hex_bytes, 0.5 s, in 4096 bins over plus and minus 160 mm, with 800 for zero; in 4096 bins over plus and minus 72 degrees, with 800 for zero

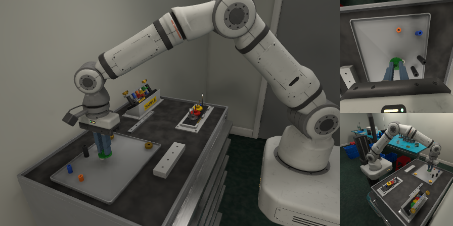R -205 404 561, -1 100 0, -91 0 42, 14. Base. Camera 457, -1 46 89, 100 2 0

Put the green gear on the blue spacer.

27C5E6707800800800FEF800800800
